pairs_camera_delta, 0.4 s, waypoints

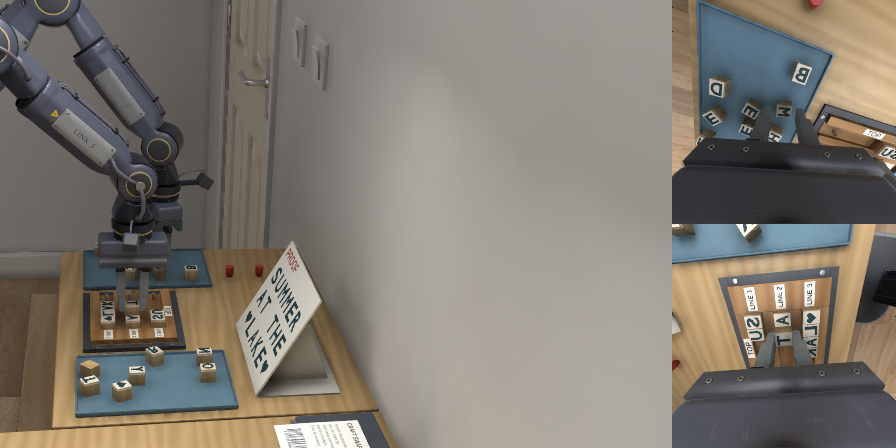R -345 133 1714, -8 94 34, -97 1 -24, 23. L -331 64 1909, -8 93 35, 44 35 -83, 33. Base. Camera 796, 8 -93 -35

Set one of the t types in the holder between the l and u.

R: position x=+0 y=+18 z=+1 rotation rx=+0.1 ry=+0.0 rz=-0.1 grip=+10 | L: position x=-1 y=+17 z=+6 rotation rx=-0.1 ry=-0.3 rz=-0.5 grip=-33 | base forward=+0 left=+0 turn_left=+0.0
